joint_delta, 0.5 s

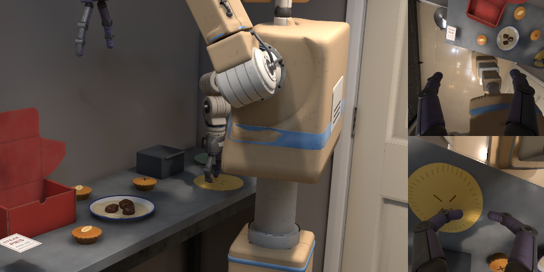R joints 81 64 -116 114 -58 -17 47, 275 -391 26, 1 1 -100, 2 100 1, 42, tips 0 -31 131, 0 28 130. L joints 153 -9 -146 64 -74 81 -130, 399 153 493, 1 0 -100, 0 -100 0, 126, tips 0 75 146, 0 -74 147. Torso joints 610. Base. Camera -261 1464 681, 28 -92 -26, -95 -30 3

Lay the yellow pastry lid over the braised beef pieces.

R500498501503498498506498t500502499i500500500 B500500500
